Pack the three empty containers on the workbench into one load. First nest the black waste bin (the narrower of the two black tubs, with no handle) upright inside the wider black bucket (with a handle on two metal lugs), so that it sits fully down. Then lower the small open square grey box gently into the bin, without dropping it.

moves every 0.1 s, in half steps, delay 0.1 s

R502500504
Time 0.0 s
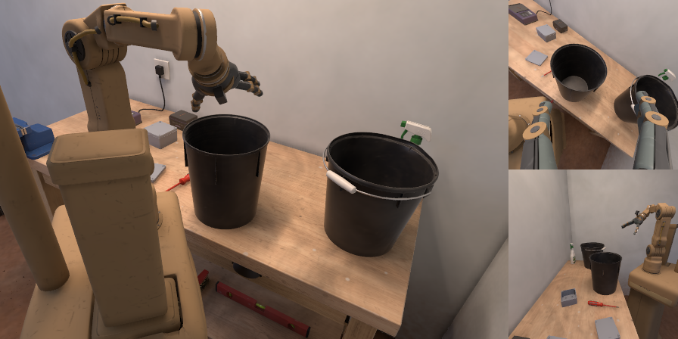C533 R490562404514565575594467511106t500437622i510562623m490562623e439536391

R501508508498496496500t500506500i500494500m500494500
R501518513494488490500t500512500i500489500m500489500
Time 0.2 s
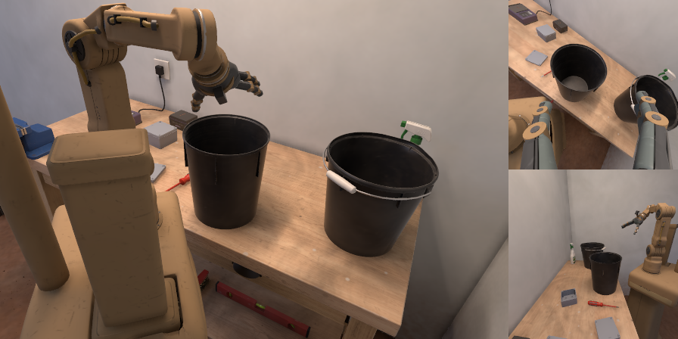C533 R490562404514565575594467512106t500437622i510562623m490562623e439536391

R500532522491478482500t500511500i500489500m500489500
R499544529488468475500t500510499i500490499m500490499
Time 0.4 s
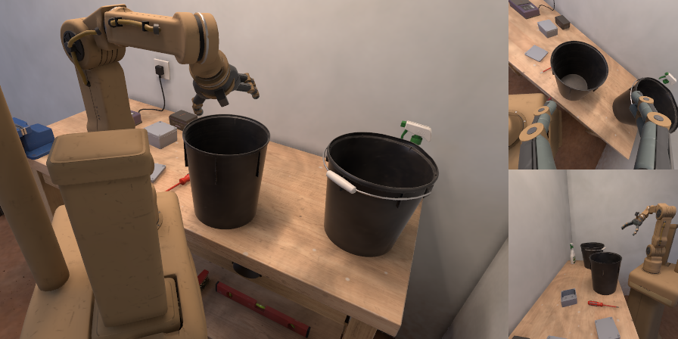C533 R490565406513566574591462518095t500445623i510554624m490554624e438536391

R498550533485462469500t500507499i500490499m500490499
R498554533484460467500t500506500i500489500m500489500
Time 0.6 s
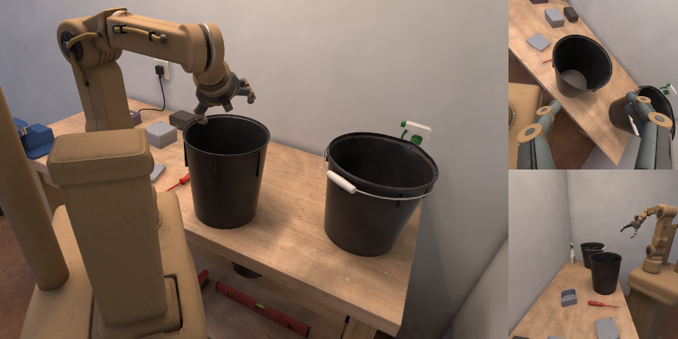C533 R490570409510569572583454532083t500450622i510548623m490548623e436537391

R498556533487458469500t500505500i500488500m500488500
R499554535487458469500t500506500i500488500m500488500
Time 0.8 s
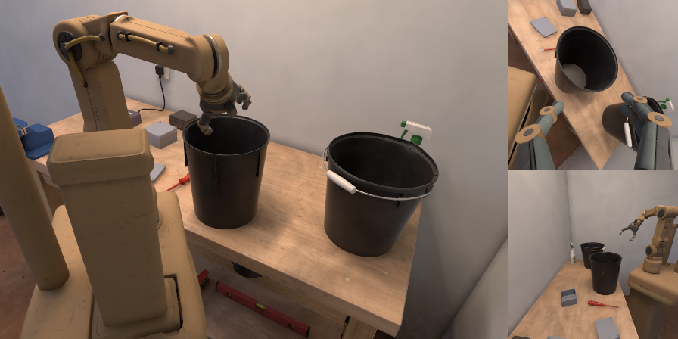C533 R489577412508571570570447547074t500454622i510542623m490542623e435537391

R499554535487458469500t500507500i500488500m500488500
R498556533487456469500t500508500i500488500m500488500
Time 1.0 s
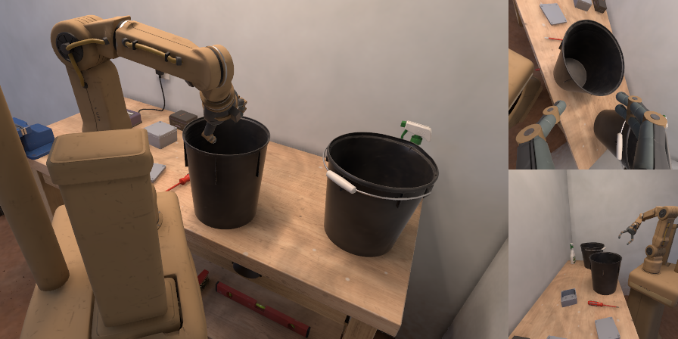C533 R489583416505574567555442560063t500457622i510535623m490535623e434537391

R498554533488456470500t500509500i500490500m500490500
R498552533489458472500t500509500i500495500m500495500
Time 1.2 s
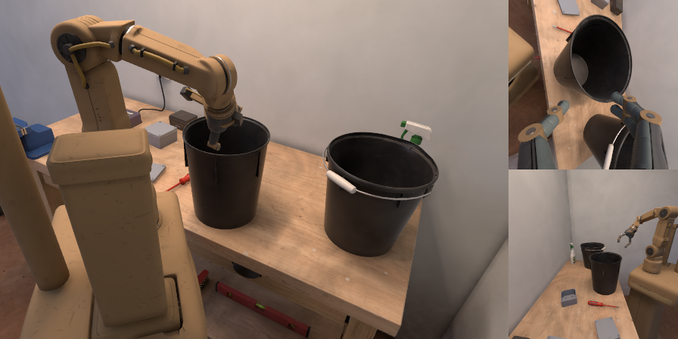C533 R489589419503576565537439570052t500462622i510528623m490528623e435537390

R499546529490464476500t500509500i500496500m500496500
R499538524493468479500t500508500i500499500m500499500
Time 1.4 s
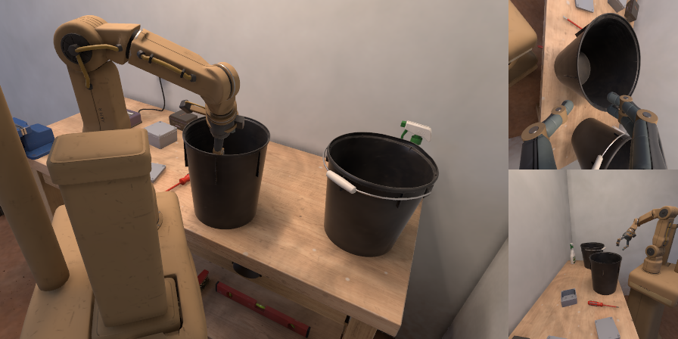C533 R488595423500579562519439577043t500467622i510525623m490525623e436537389

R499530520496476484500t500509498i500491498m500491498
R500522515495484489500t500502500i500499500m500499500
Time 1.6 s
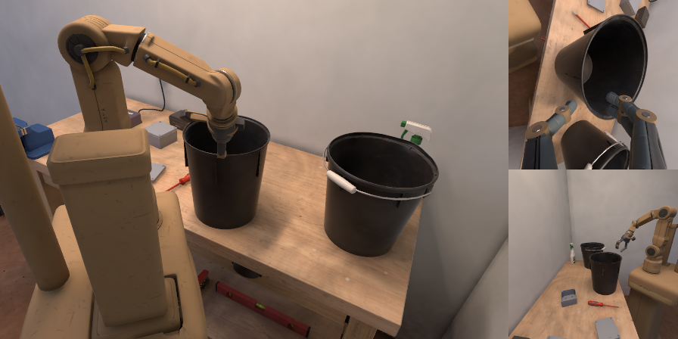C533 R488599425499580560505440580037t500472622i510523623m490523623e438536389

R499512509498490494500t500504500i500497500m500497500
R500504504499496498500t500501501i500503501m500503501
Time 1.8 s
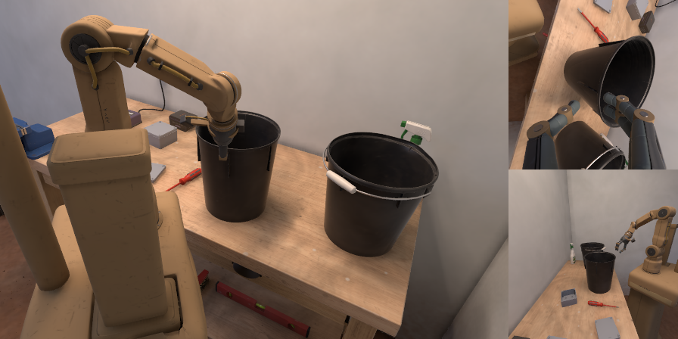C533 R488601426499581559499441581031t500475622i510520623m490520623e439536389

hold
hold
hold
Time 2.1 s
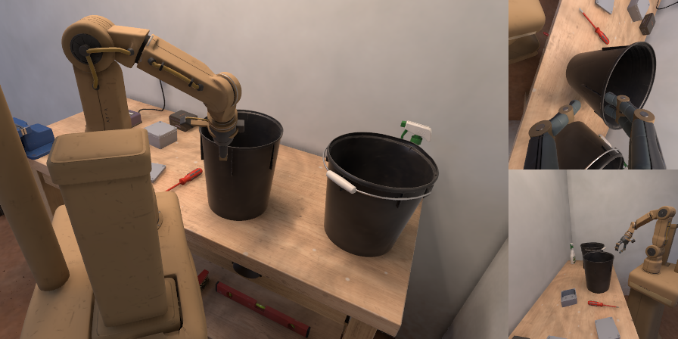C533 R488601426499581559498441581032t500476622i510522623m490522623e439536389

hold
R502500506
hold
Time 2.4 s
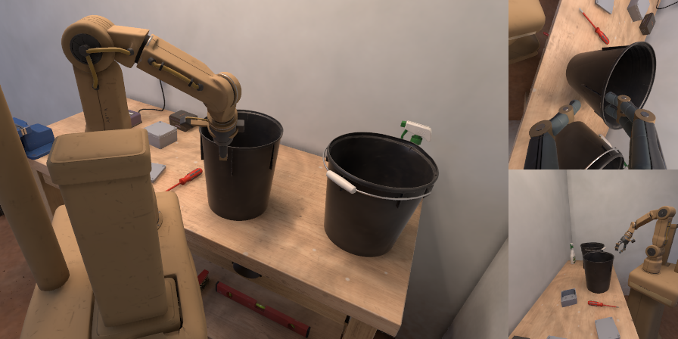C533 R488601426499581559498441581032t500476622i510522623m490522623e439536389

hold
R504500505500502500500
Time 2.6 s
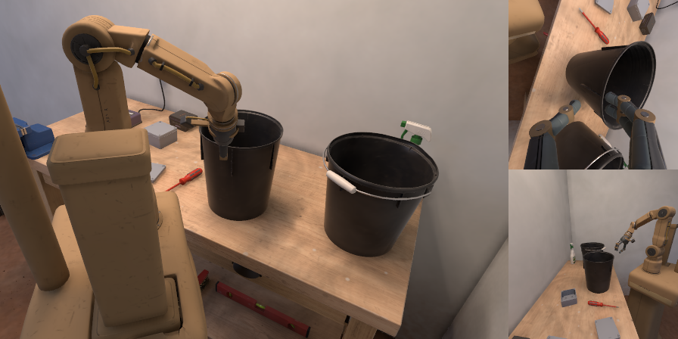C533 R488601426499581559498441581032t500476622i510522623m490522623e439536389

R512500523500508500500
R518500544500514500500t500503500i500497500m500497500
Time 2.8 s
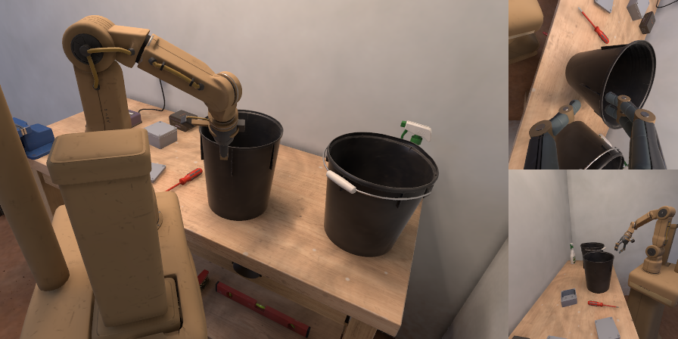C533 R489601427500581559499441581032t500476622i510522623m490522623e439536389

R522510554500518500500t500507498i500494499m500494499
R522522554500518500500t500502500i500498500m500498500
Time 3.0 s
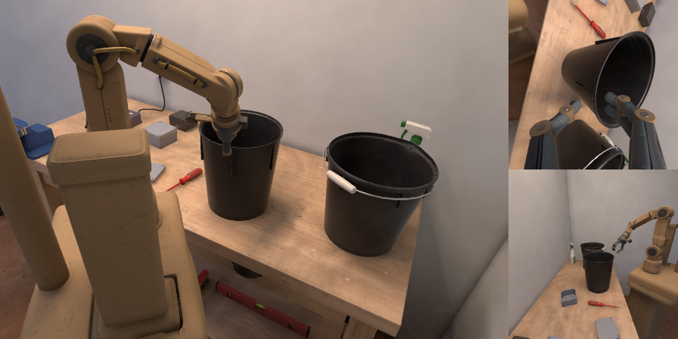C533 R491601432503581558504441581029t500477622i510521623m490521623e440536389

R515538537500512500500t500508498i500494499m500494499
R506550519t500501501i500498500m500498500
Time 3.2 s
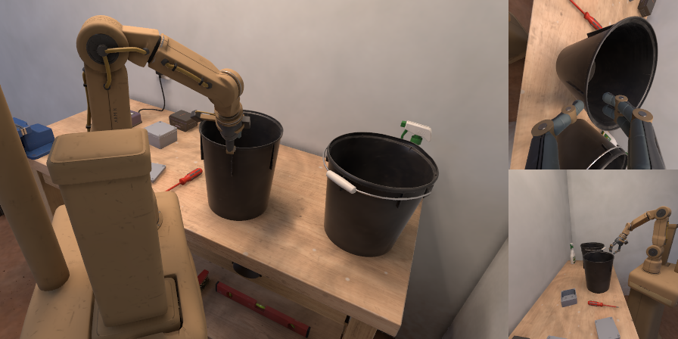C533 R493605437506581558509442581024t500480622i510519623m490519623e443536389

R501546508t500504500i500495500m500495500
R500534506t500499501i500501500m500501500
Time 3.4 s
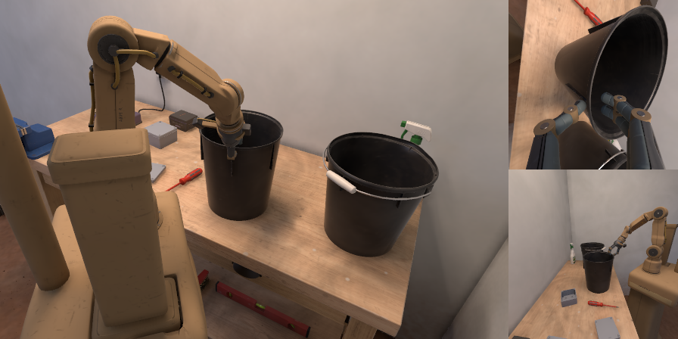C533 R493610439507581558510442581019t500483622i510517623m490517623e446536390

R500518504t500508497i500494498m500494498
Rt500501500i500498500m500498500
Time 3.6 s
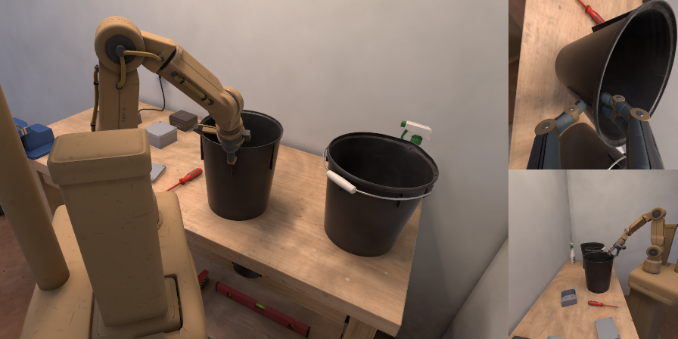C533 R493613439507581558510442581018t500483622i510516623m490516623e448537391

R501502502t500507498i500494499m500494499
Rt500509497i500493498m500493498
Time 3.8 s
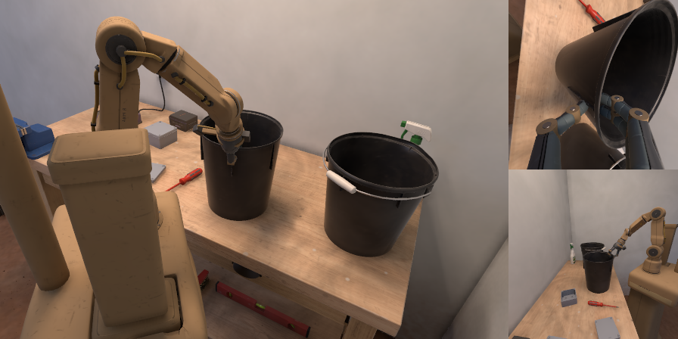C533 R493613439507581558510442581012t500486621i510513622m490513622e448537391

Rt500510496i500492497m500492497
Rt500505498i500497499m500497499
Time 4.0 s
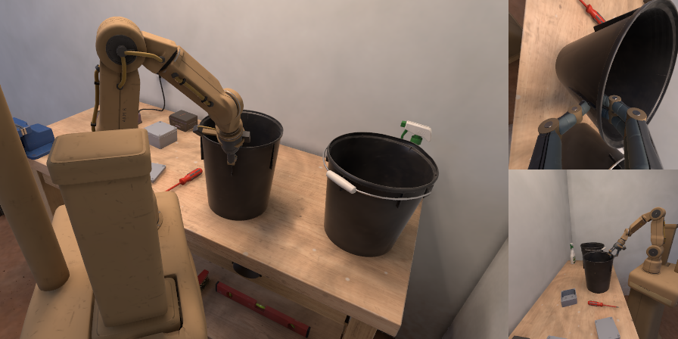C533 R493614439507581558510442581004t500491620i510509621m490509621e448537391

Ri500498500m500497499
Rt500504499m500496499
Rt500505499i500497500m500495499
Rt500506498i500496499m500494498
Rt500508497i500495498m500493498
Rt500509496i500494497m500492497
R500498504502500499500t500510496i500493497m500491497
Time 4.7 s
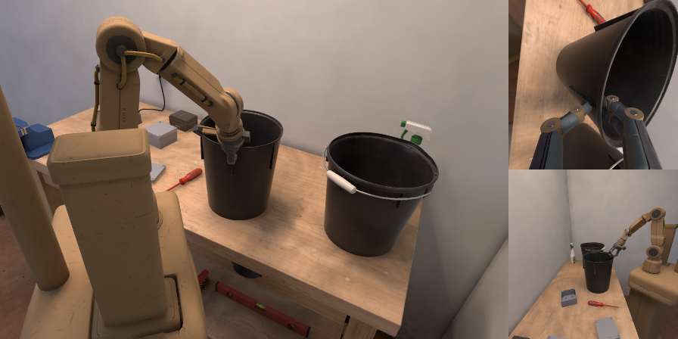C533 R493614439507581558510442581001t500492620i510507621m490509622e448537391

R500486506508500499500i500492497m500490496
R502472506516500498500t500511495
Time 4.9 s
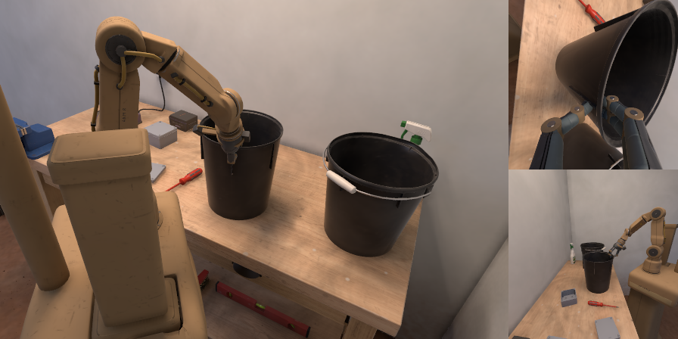C533 R493613439507580559510440580001t500493620i510507621m490508622e448537391

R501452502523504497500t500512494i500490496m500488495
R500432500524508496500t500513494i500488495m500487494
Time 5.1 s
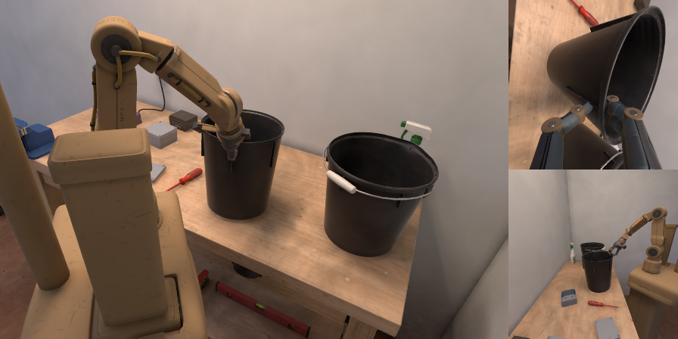C533 R494609439508576564509435575002t500493620i510508622m490509623e447537391

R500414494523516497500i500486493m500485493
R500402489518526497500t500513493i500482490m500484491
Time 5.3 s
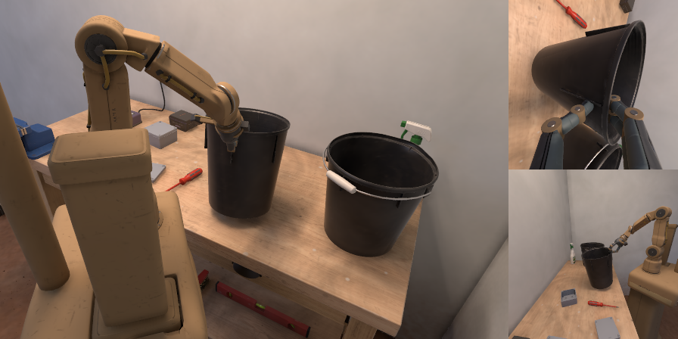C533 R494601439512570570512429569003t500493620i510511624m490510623e442536389

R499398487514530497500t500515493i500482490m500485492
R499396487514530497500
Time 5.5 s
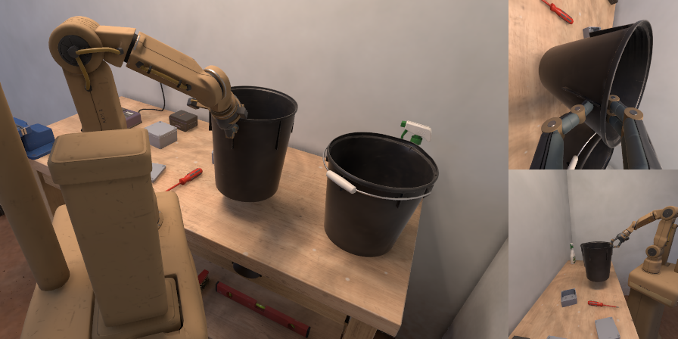C533 R494590437521566572518425564002t500493620i510509623m490508623e434537387

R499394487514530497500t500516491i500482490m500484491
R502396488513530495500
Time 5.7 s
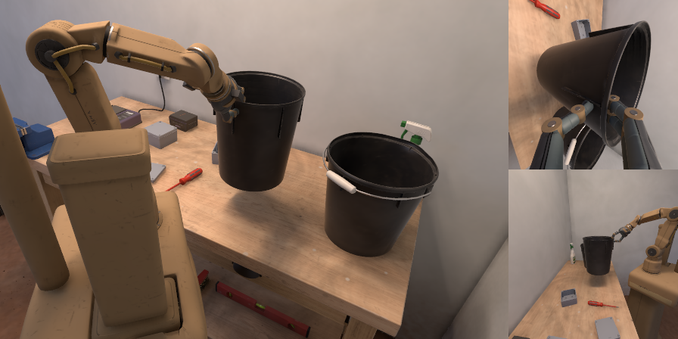C533 R494578435530563572524423558002t500493620i510510623m490508623e426538386

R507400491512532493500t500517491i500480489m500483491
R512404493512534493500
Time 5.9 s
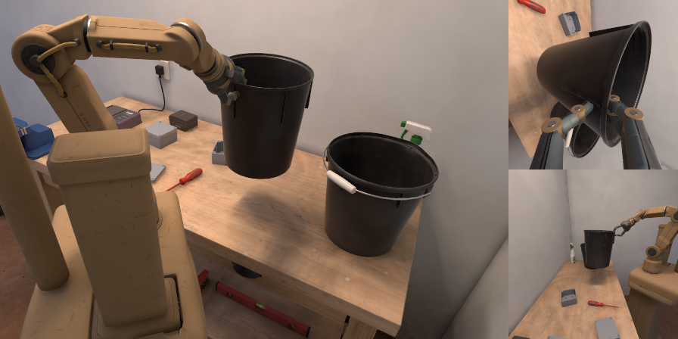C533 R494567433539560570529420553001t500493620i510510623m490508623e421540385

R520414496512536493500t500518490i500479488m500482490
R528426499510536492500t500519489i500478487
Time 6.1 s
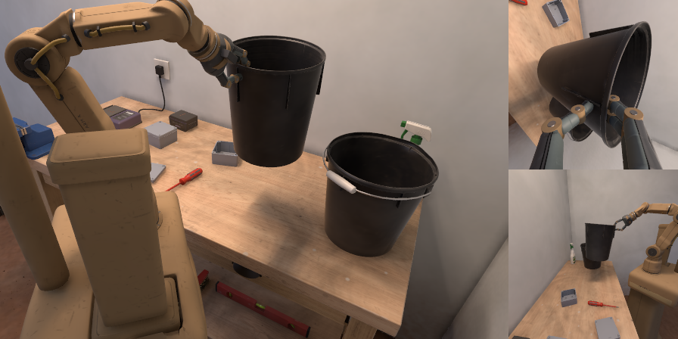C533 R496557432549557565535418546001t500493620i510510623m490508623e419541384

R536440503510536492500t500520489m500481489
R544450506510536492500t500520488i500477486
